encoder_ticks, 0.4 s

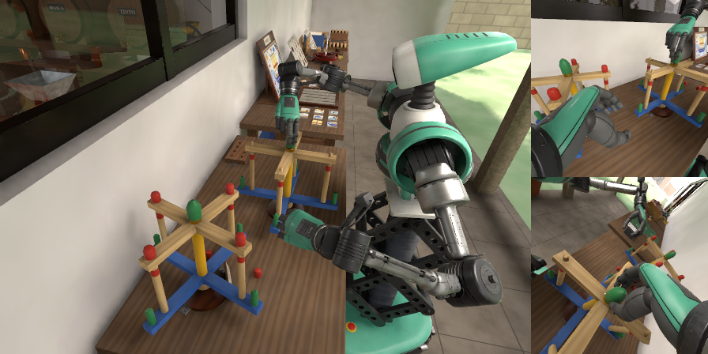R joints 103 26 -75 94 115 -75 -29, 422 58 309, 0 -1 -100, -16 99 -1, 26, tips 14 27 124, 24 68 125, 7 68 125, -10 40 60, -21 40 54. L joints -26 51 61 110 118 -86 -11, 332 408 250, -1 -65 -76, -93 28 -22, 46, tips 15 -16 124, 21 -78 125, 4 -77 125, -13 -78 121, -28 -80 109. Torso joints 249. Base. Camera 317 978 774, 17 -81 -56, -98 -22 2
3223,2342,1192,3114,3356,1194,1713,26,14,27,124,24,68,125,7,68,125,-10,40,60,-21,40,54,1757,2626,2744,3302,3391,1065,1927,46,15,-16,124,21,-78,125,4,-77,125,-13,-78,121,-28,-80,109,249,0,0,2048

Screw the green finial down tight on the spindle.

3376,2401,1065,3322,3058,1295,2489,12,17,44,119,23,61,123,6,59,122,-10,41,57,-21,41,52,1757,2627,2745,3302,3391,1065,1927,46,15,-16,124,21,-78,125,4,-77,125,-13,-78,121,-28,-80,109,249,0,0,2048
